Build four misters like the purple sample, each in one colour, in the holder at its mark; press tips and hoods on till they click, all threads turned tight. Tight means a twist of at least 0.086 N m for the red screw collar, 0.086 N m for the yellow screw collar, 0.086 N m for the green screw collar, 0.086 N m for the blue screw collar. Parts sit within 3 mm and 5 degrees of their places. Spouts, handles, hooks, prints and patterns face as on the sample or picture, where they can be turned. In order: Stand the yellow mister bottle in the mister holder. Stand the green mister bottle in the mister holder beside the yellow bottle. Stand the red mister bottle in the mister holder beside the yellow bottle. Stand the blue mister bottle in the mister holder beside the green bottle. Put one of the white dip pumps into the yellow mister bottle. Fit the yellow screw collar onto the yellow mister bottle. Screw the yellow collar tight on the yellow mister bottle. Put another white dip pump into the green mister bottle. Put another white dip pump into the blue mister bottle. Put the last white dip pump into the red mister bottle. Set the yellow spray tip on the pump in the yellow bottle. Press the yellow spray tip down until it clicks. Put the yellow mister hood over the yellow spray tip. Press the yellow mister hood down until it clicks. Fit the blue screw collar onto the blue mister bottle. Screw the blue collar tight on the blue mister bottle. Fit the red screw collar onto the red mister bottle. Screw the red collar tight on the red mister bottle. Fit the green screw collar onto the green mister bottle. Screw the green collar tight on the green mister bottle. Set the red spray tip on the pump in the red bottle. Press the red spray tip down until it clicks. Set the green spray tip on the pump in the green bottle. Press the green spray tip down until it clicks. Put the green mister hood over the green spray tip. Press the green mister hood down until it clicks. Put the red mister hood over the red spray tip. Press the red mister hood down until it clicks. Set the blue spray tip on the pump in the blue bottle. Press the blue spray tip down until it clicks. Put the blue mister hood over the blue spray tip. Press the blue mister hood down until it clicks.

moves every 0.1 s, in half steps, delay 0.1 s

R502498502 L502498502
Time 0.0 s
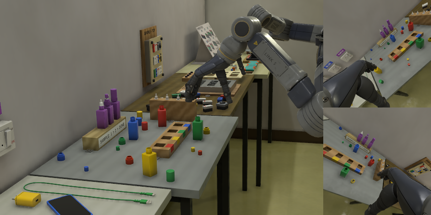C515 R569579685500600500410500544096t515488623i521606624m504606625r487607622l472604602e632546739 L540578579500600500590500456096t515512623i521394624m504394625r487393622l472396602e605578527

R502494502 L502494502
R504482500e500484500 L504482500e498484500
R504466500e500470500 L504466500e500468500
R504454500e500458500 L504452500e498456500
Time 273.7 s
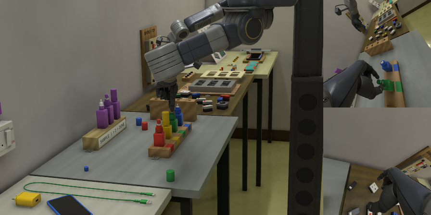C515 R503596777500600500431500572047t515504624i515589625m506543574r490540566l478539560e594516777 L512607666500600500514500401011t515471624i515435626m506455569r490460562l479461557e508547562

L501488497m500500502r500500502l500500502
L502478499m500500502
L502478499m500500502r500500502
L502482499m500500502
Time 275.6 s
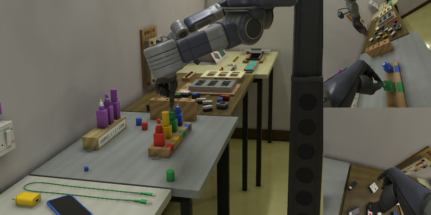C515 R503596777500600500431500572047t515504624i515589625m506543574r490540566l478539560e594516777 L512603666500600500513500401000t515460625i517448626m506457574r490460566l479461559e507545562

L501512497t501490496i502512496m500500498r500500498l500500499
L501516497t502482493i503519492m500500497r500500497l501500497
L501518497t502481492i503519492m500500497
L501522497t503478490i504522489m500500497r500500497l501500497
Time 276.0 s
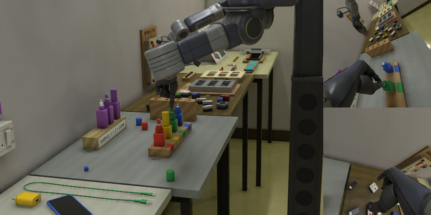C515 R504596777500600500431500572047t515504624i515589625m506543574r490540566l478539560e594516777 L512604666500600500513500401000t515459624i518450625m506457572r490460564l479461557e508546562

L501526496t504479491m500500497r500500497
L499526496i504521490m500500497l500500498
L498526494i504521490m500500497r500500497l500500498
Lm500500497l500500498
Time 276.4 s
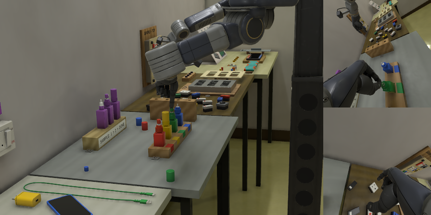C515 R504596776500600500431500572047t515504624i515589625m506543574r490540566l478539560e593516777 L513604666500600501513501401000t513459624i517451625m506457568r491460560l479461554e508546563

Lm500500497r500499497l500499498
Lm500500497l500499498
Lm500499498r499499498
L498524494
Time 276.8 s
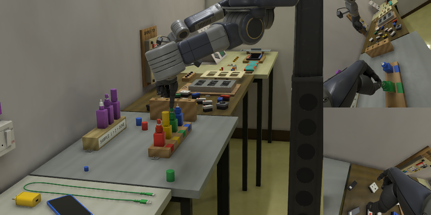C515 R504596776500600500431500572047t515504624i515589625m506543574r490540566l478539560e593516777 L513604666500600501513501401000t513459624i517451625m506456564r491459557l479460552e508546563

L500504494t503488495i502511495m500500502r500500501l500500501
L499484492t502506500i499491500m500500506r500501503l501501505
L500468479t502519501i498478501m500500506r500501507l500501504e508472479
L501458458503504501500t501519501i498478500m500500506e523458459
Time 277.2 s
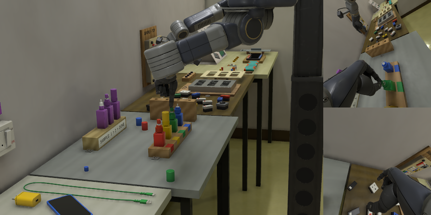C515 R503596777500600499431500572047t515504624i515589625m506543574r490540566l478539560e593516777 L512602665501600499513499401000t514462623i517447625m506456568r490460559l479460555e508545562

L502466428503512501500m500500502r500500504l500500502e550460432
L501480403500520500500m500500502r500500502e574470417
L497490392500524500500m500500502r500500502l500500502
L494498391499526498500m500500503l500500502
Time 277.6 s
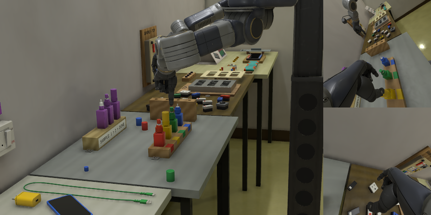C515 R504596777500600500431500572047t515504624i515589625m506543574r490540566l478539560e594516777 L512596648500600500503500400022t515479624i515427625m506456572r490460565l478461557e518537548

L494502391499528498500
L497506392500528500500
L499510391500528500500e582508467
L497514392497528499500e564502477
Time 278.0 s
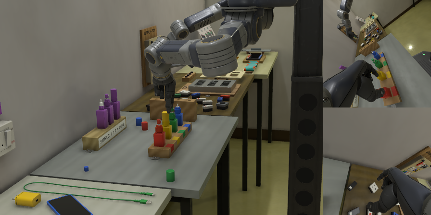C515 R503596777500600500431500572047t515504624i515589625m506543574r490540566l478539560e594516777 L510597625500600501483501401023t515479624i515427625m506456574r490460566l478461559e541539534

L497518392497528499500e552502485
L495522392497528499500e541506491
L495526392497526499500e534504493
L498530394497526499500e524504497
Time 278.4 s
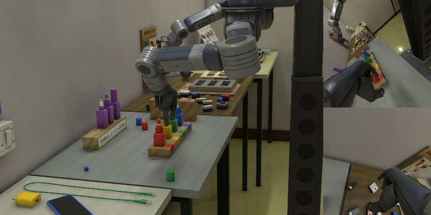C515 R503596777500600500431500572047t515504624i515589625m506543574r490540566l478539560e594516777 L509601601500600500463500407023t515479624i515427625m506456574r490460566l478461559e554540530

L498536396499528498500e512502498
L497544400500528500500e504506501
L496556409498524501500e497514503
L496564422497520499500e485516505
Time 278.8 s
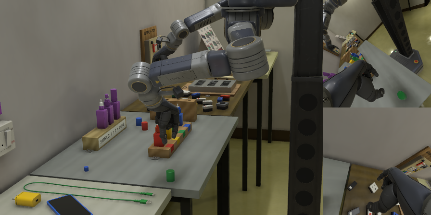C515 R503596776500600500431500572047t515504624i515589625m506543574r490540566l478539560e594516777 L509609579500600501446501416023t515479624i515427625m506456574r490460566l478461559e559541530

L499564450497514499500
L501554477
L502530493498502501500
L502508499
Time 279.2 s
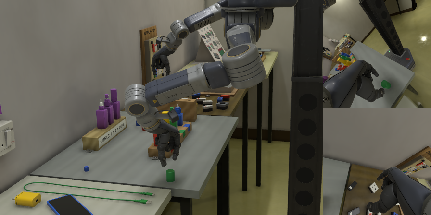C515 R503596776500600500431500572047t515504624i515589625m506543574r490540566l478539560e594516777 L508622569501600500439501421023t515479624i515427625m506456574r490460566l478461559e557546531

L503500501
hold
hold
L503512501
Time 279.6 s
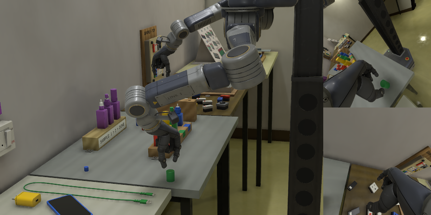C515 R503596776500600500431500572047t515504624i515589625m506543574r490540566l478539560e594516777 L508623570501600500439500421023t515479624i515427625m506456574r490460566l478461559e557547531

L503526501501500502500
L503532501
L502530499
L502524499e495508504
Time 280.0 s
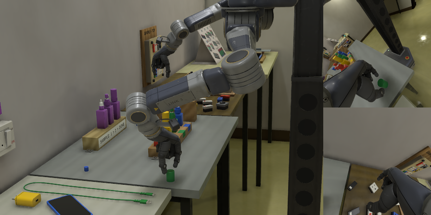C515 R503596776500600500431500572047t515504624i515589625m506543574r490540566l478539560e594516777 L508628570500600500439500421023t515479624i515427625m506456574r490460566l478461559e557549532

L503516501e492502502
hold
hold
L502500499
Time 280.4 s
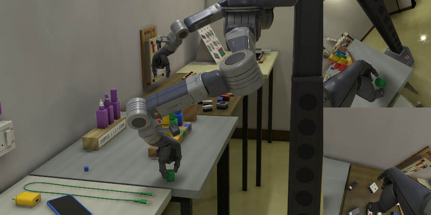C515 R503596776500600500431500572047t515504624i515589625m506543574r490540566l478539560e594516777 L508631570500600500439500421023t515479624i515427625m506456574r490460566l478461559e556551533

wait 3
L502500499t500491500i500507500
L501500497t500489500i500511500
L501500497t500495500i500510500
Lt500495500i500501500
Lt500496499i500502499
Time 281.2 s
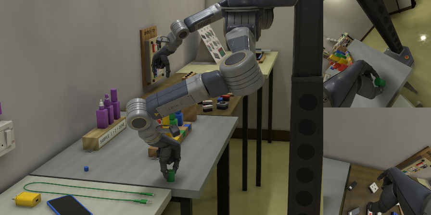C515 R503596776500600500431500572047t515504624i515589625m506543574r490540566l478539560e594516777 L508631569500600500439500421012t515472625i515435626m507456574r490460566l478461559e556551533

L502496499t501491497i501506498m500500497r500499498l501500499
L503476501500498500500t501489497i501511497r500500497l501500497
L502452508500496500500t501490497m500500497r500500497
L502430527500486500500t501490497i501511497m500500497r500500497l501500498
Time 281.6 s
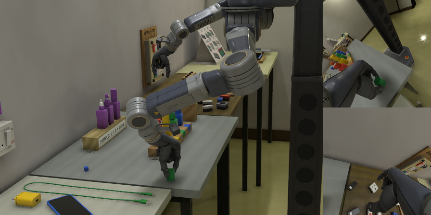C515 R503596776500600500431500572047t515504624i515589625m506543574r490540566l478539560e593516777 L508628570500600500440500420010t515470624i515435625m507456572r490460563l479461557e557549532

L503416549500472500500i502511497m500500497r500500497l501499498e524466488
L505420568500464500500m500500497r500500497l500500498e524470490
L505432580500458500500e523478493
L506442591500456500500m500500497r500499497l500500498
